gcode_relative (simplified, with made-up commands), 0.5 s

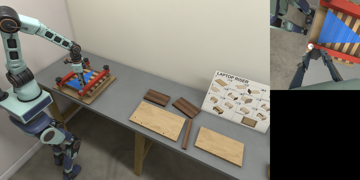R 304 -193 160, 0 0 -100, 84 55 0, 42. Base. Camera -354 -980 991, 64 35 -68, 49 -87 2

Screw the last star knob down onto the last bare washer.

G91 G1 X0.0 Y0.0 Z0.0 A0.0 B0.0 C0.0 S32.2
M100 (base) -25.7 10.4 0.0
